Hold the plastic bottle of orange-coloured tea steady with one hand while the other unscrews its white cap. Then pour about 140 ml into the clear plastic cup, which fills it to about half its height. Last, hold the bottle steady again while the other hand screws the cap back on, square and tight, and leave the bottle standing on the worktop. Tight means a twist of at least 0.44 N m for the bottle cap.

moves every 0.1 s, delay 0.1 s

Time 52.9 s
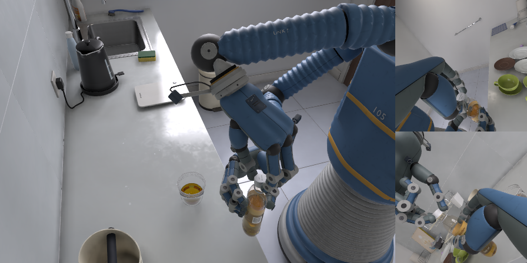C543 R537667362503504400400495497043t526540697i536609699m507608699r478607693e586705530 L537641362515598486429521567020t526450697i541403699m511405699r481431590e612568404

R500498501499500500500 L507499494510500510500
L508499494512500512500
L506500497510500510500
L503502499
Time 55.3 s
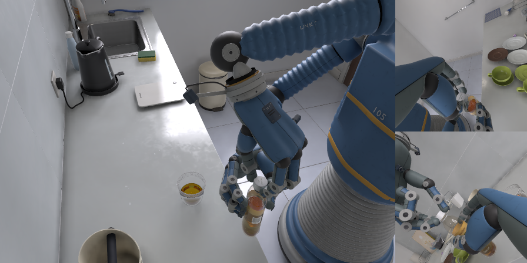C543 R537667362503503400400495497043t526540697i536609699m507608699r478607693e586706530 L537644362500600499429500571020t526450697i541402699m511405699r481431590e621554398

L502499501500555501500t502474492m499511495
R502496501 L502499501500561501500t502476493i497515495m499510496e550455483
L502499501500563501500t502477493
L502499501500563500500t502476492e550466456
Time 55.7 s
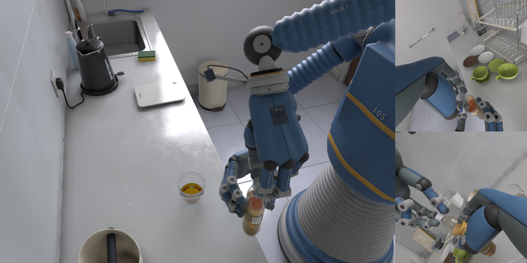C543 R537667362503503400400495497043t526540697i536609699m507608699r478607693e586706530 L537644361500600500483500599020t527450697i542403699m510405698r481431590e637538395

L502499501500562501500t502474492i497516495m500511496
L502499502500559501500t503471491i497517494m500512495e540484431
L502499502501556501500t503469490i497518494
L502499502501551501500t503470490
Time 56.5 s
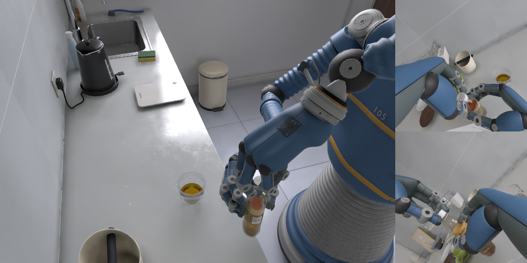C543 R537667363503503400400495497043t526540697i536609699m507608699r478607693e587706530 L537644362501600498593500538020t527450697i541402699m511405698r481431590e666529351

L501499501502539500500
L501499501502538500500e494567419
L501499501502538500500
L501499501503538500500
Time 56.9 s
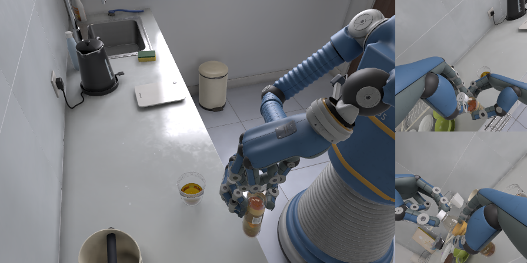C543 R537667362502503400400495497043t526540697i536609699m507608699r478607693e587706530 L537644362501600498600499491020t527450697i541402699m511405699r481431590e668545322

L502499500503538500500
L502499501503539500500
L502500501502540500500
L501500502502542500500t501472491e459551490
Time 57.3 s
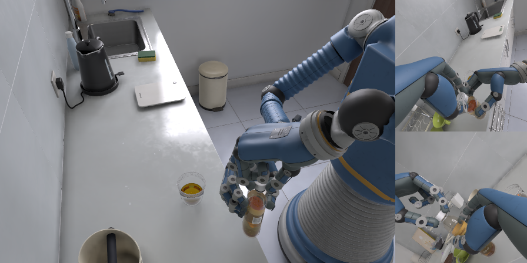C543 R537667362502503400400495497043t526540697i536609699m507608699r478607693e587706530 L537644361500600498585499447020t527450697i541402699m511405699r481431590e664566306

L501500502502545499500
L501500502502547499500
L501500502501551499500
L501500502500555499500e428530543
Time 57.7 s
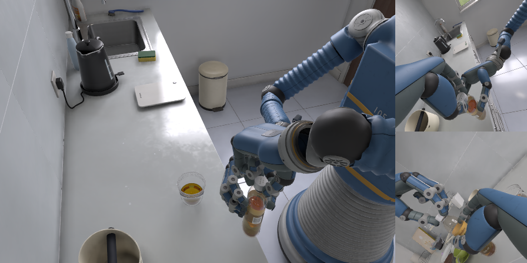C543 R537667362502503400400494497043t526540697i536609699m507608699r478607693e587706530 L537644361499600499545500411020t526450697i541402699m511405699r481431590e651580304

L501500503500555498500t502473492i498517494m500511495
L501500504499550498500t502474492
L502499504499538498500
L503498504498522498500i497516494
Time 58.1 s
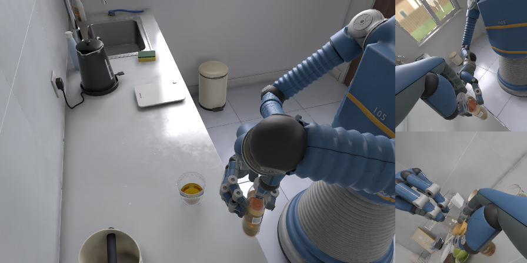C543 R537667362502503400400494497043t526540697i536609699m507608699r478607693e586706530 L537644361498600502482501402020t526450697i542403699m511405699r481431590e630588317

hold
L503499502
Rt505547485i500473493m501484496r501495499
hold
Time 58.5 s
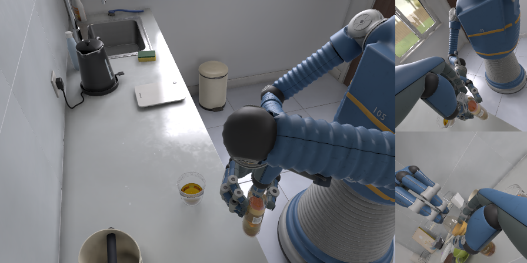C543 R537667362503503400400494497043t526540697i536609699m507608699r478607693e586706530 L537644361499600501464500407020t526450697i542403699m511405699r481431590e623589325

R500498501
Rt505549484i500472492m501484495
L502499502500501500500
hold
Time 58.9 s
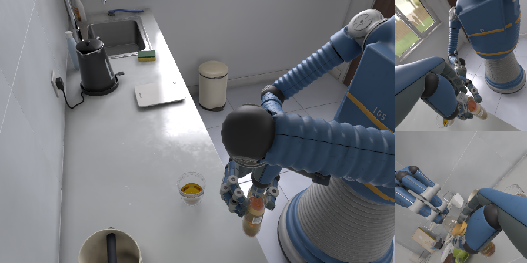C543 R537667363503503400400495497043t526539698i537608700m507607700r478606693e586706531 L537644361500600500464500407020t526450697i542403699m511405699r481431590e623589325

hold
hold
hold
L501498502500501500500t501483495i498510496m500507497
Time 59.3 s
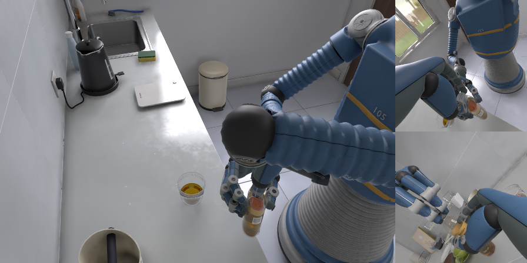C543 R537667362503503400400495497042t526539698i537608700m507607700r478606693e586706531 L537644361500600500463500407020t526450697i542403699m511405699r481431590e623589325

L501498501500502500500t500496499i499502499m500502499
L501499501500501500500t500501500i500499500m500499500
L502499501500498500500t500502500i500498500m500498500
L502499502500495500500t500503500i500497500m500497500
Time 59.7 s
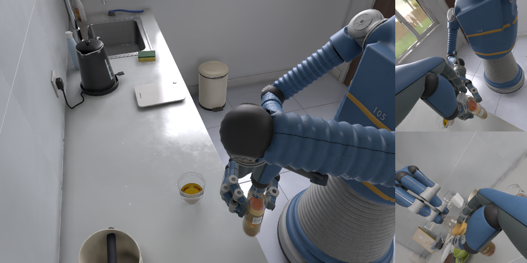C543 R537667362503503400400495497042t527539698i537608700m507607700r478606693e586706531 L537644361499600500462500408023t526452697i542401699m511404699r481431590e622589326

L502498501500491500500t500505500i500494500m500493500r500501502
L502498501500481500500t500509500i500491500m500487500r500502507
L501498501500468500500m500490500r500504510
L502497501500455500500t500502501m500495501r500503511
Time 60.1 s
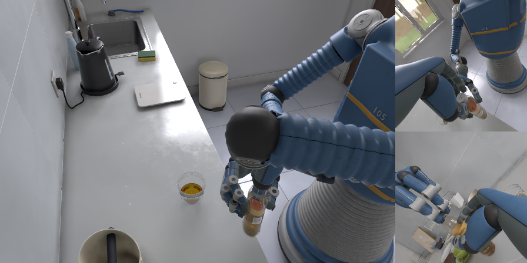C543 R537667362503503400400495497042t527539698i537608700m507607700r478606693e586706530 L537645361500600499472499404037t526458697i542395699m511396699r481432593e625588323

L502497501501447501500r500502508
L502496501502445502500r500501505
Rm500483494r500495499 L502496502502447503500
L501495502502451504500e550476479
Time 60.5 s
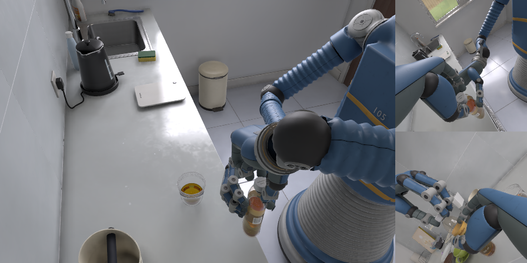C543 R537667362503503400400495497042t527540698i537608700m507607700r478606693e586706531 L537645361503600497530497405044t526461698i542391699m511390700r482435605e644581309

L501496502502455504500r500500501
L501496502502458503500
L502496502501459503500
L502496503500460502500
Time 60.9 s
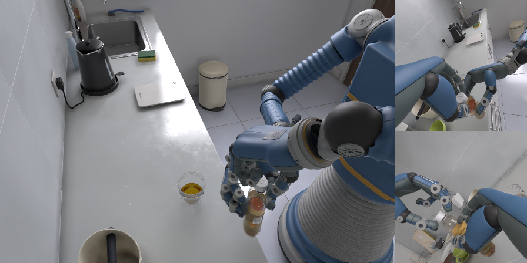C543 R537667362503503400400495497042t527540698i537608700m507607700r478606693e586706531 L537645361502600499577498437044t526460698i542391699m511391700r482436606e660569305

L502496503499461502500e514443543
L501497503499461501500
L501497502499462501500
L501497501498462501500
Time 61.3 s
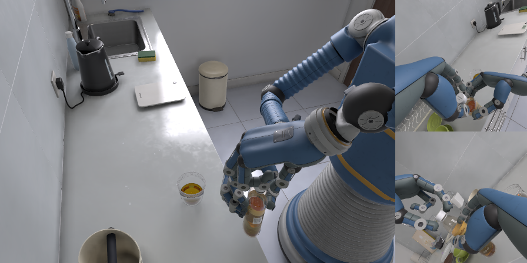C543 R537667362503503400400495497042t527540698i537608700m507607700r478606693e586706531 L537645362501600501598499480044t526460698i542391699m511391700r482436606e668549318

L501496500498463501500e489451585
L501496500497462500500e484465579
L501496500498461500500e479479567
L501497501497459500500e474488564
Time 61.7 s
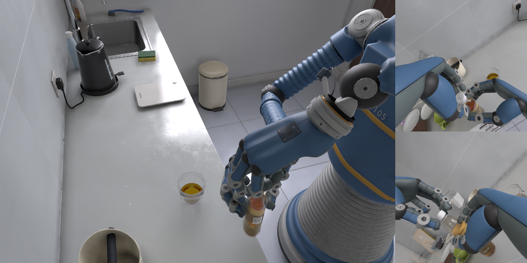C543 R537667362503503400400495497042t527540698i537608700m507607700r478606693e586706530 L537645362500600502597500526044t526460698i542391699m511391700r482436606e668531345

L500498501498458500500
L500497502498453499500
L500497502498447499500e454508578
L500498502498441499500
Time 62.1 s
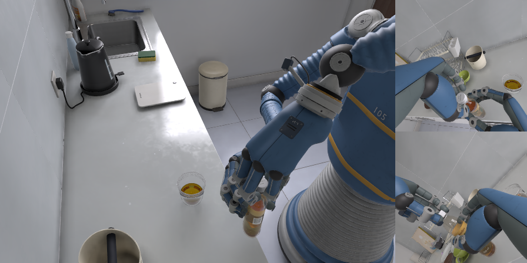C543 R537667362503503400400495497042t527540698i537608700m507607700r478606693e586706530 L537645361499600502571499571044t526460698i542391699m511391700r482436606e661526368

L500499503498437499500e437532564
L500499503498436499500
L501499503499436498500e429553535
L501499503499442498500
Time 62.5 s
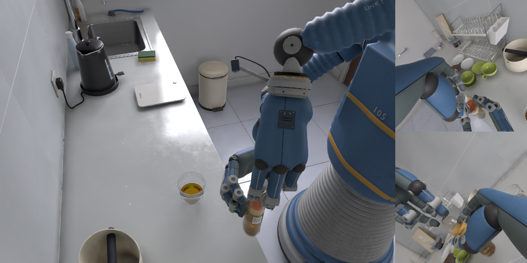C543 R537667363503503400400495497042t527540698i537608700m507607700r478606693e586706530 L537644361498600501503499600044t526460698i542391699m511391700r482436606e644533391

L502499503500450498500e441554505
L502501502500462499500
L502502501500471499500
L502503501500479499500
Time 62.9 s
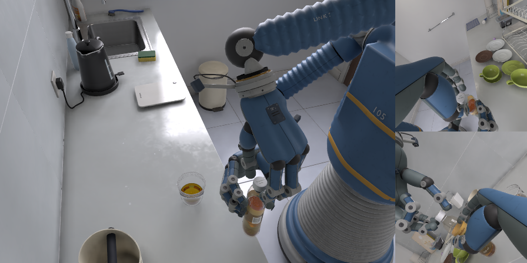C543 R536667363502503400400495497042t527540698i537608700m507607700r478606693e586706530 L537644361499600500442500581044t526460698i542391699m511391700r482436606e626548396

L502502501500485499500
L502501501500491500500
hold
hold
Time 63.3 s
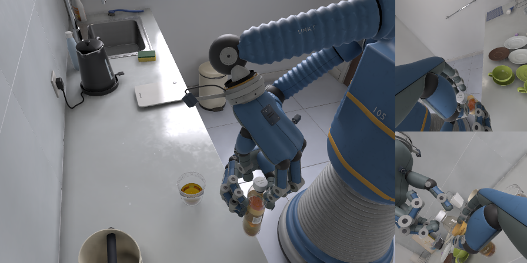C543 R537667363503503400400495497042t527540698i537608700m507607700r478606693e586706530 L537645362500600500425500567044t526460698i542391699m511391700r482436606e619555395

hold
hold
hold
hold
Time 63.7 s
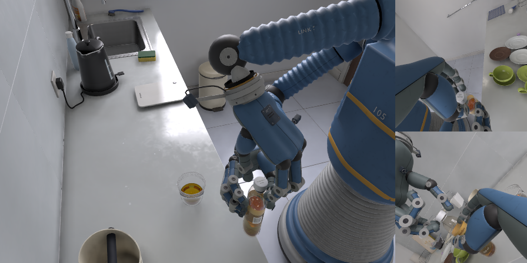C543 R537667362503503400400495497042t527540698i537608700m507607700r478606693e586706530 L537645362500600500425500566044t526460698i542391699m511391700r482436606e619555395

hold
hold
hold
hold
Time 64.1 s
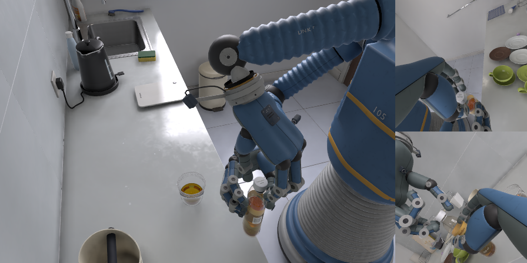C543 R537667362503503400400495497042t527540698i537608700m507607700r478606693e586706530 L537645362500600500425500566044t526460698i542391699m511391700r482436606e619555395

hold
hold
L501499500500495500500t500494500i500503501m500505500
L501499500500491500500
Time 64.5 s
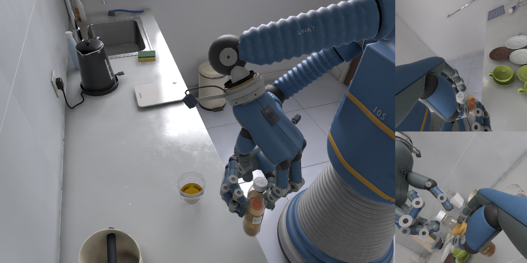C543 R537667362503503400400495497042t527540698i537608700m507607700r478606693e586706530 L537645362500600500425500566044t526460698i542391699m511391700r482436606e619555395

L501499500500488500500t500494500i500504500m500505500
L501499500500490500500t500495500i500506500m500505500
Lt500495500i500506500m500505500
Lt500495500i499506500m500506500
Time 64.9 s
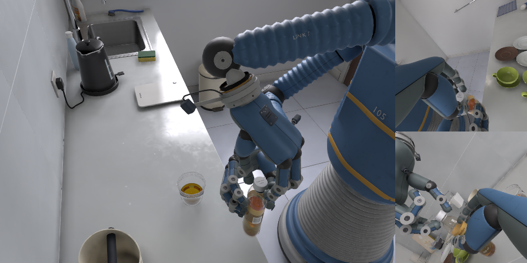C543 R537667363503503400400495497042t527540698i537608700m507607700r478606693e586706530 L537646361500600499418500557030t526453698i542396700m511397700r482436606e616559393

Lt500500499i499506500m500505500
L501499501500504500500t501492498i499505499m500504499
L501499501500516500500t502474492i498511496m499510495r500499496e503496501
L501499501500530500500t505457484i497518493m499517491r500500495
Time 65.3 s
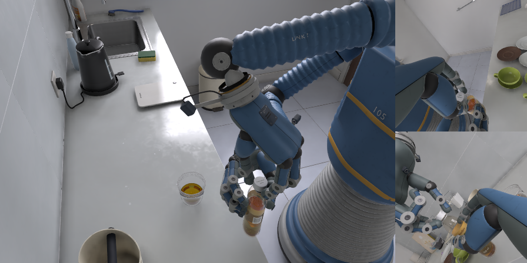C543 R537667363503503400400495497042t527540698i537608700m507607700r478606693e586706530 L537645361500600500417500556024t526452698i542401700m511402700r482436606e616560393

L502498501500545500500t505454481i497522491m499520490r500500495
L503497500500555501500i497523492r500500495e543454505
L502496501500561501500t504456482r500499495
L502497500500563501500r500499496e553454482
